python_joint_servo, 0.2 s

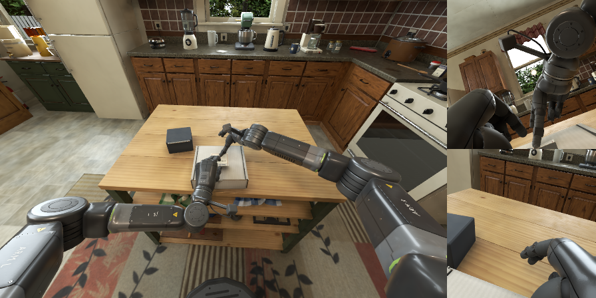R joints 72 34 -77 84 42 -41 76, 647 -79 79, 18 49 -85, 98 -9 16, 96, tips 22 -13 122, 24 106 124, 7 106 126, -10 40 66, -22 39 60. L joints 66 23 -102 108 -41 -75 118, 512 -51 96, 76 -39 -52, -57 -1 -82, 7, tips 16 -32 124, 15 -63 125, 6 -44 74, -10 -40 66, -21 -40 59. Torso joints 254. Base. Camera 112 -12 554, 72 -10 -68, -13 -99 1
right.servo_j([1.256, 0.596, -1.338, 1.474, 0.729, -0.712, 1.329])
right.gripper.move(0.096)
right.move_thumb(0.022, -0.013, 0.122)
right.move_index(0.024, 0.106, 0.124)
right.move_middle(0.007, 0.106, 0.126)
right.move_ring(-0.010, 0.040, 0.066)
right.move_little(-0.022, 0.039, 0.060)
left.servo_j([1.147, 0.396, -1.786, 1.879, -0.714, -1.313, 2.054])
left.gripper.move(0.007)
left.move_thumb(0.016, -0.032, 0.124)
left.move_index(0.015, -0.063, 0.125)
left.move_middle(0.006, -0.044, 0.074)
left.move_ring(-0.010, -0.040, 0.066)
left.move_little(-0.021, -0.040, 0.059)
torso.move(0.254)
base.move(0.000, 0.000, 0.000)

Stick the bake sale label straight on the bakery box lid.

right.servo_j([1.237, 0.593, -1.338, 1.473, 0.678, -0.702, 1.348])
right.gripper.move(0.089)
right.move_thumb(0.013, -0.007, 0.123)
right.move_index(0.024, 0.105, 0.124)
right.move_little(-0.021, 0.039, 0.060)
left.servo_j([1.148, 0.397, -1.786, 1.878, -0.713, -1.312, 2.054])
left.gripper.move(0.009)
left.move_thumb(0.015, -0.030, 0.124)
left.move_middle(0.006, -0.044, 0.075)
left.move_little(-0.021, -0.039, 0.058)
